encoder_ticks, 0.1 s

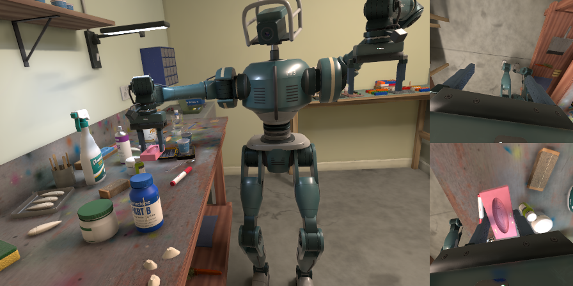R joints 90 67 -78 92 90 -102 17, 466 -406 125, 1 -1 -100, 13 -99 1, 51. L joints -23 138 37 99 134 -87 33, 416 274 270, 0 0 -100, 0 -100 0, 110. Torso joints 388. Base. Camera 1269 13 392, -93 -23 -29, -21 97 -10
3073,2813,1166,3090,3068,887,2241,51,1791,3622,2469,3173,3570,1053,2425,110,388,0,0,2048

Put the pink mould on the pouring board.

3065,2921,1183,3191,3082,876,2243,50,1791,3621,2469,3174,3570,1053,2426,110,388,0,0,2048
